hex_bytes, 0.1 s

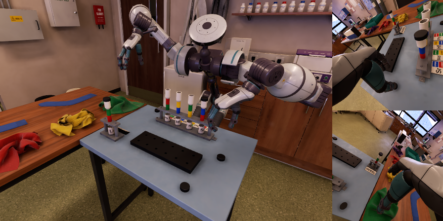R -188 222 1037, 0 100 0, -59 0 -81, 119, tips 21 -14 152, 30 130 154, 6 130 155. L 236 376 627, 0 100 1, 99 -1 16, 53, tips 21 -21 153, 33 -94 155, 9 -95 155. Camera 1374, 0 45 90, 100 -1 0

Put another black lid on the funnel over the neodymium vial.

80080080080080080000080080080080080080080080080079B7F98F28008008008E4800800800800800800800800800
